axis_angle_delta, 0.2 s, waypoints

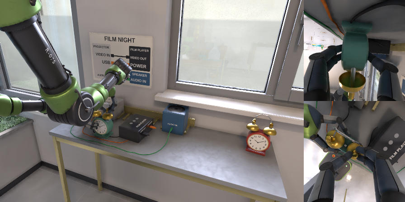R 545 8 156, 18 19 -97, 72 -69 0, 7, tips 0 -12 145, 12 12 146, -12 11 147. L 537 64 66, 16 -90 -42, 98 17 0, 44, tips 0 31 145, 12 -30 146, -12 -30 146. Base. Camera -94 -657 578, 78 49 -38, 54 -84 2

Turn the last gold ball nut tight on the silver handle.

right position: 0.1 0.1 -0.1; rotation: -0.02 0.01 -1.00 21.5; gripper: 0.0; thumb: 0.0 0.8 -0.3; index: 0.0 -0.5 -0.2; middle: 0.0 -0.7 -0.3
left position: -0.1 0.0 -0.5; rotation: 0.77 0.63 0.08 0.4; gripper: 2.9; thumb: 0.0 -2.6 -0.8; index: 0.0 2.4 -0.8; middle: 0.0 2.4 -0.8
base: 0.0 0.0 0.0
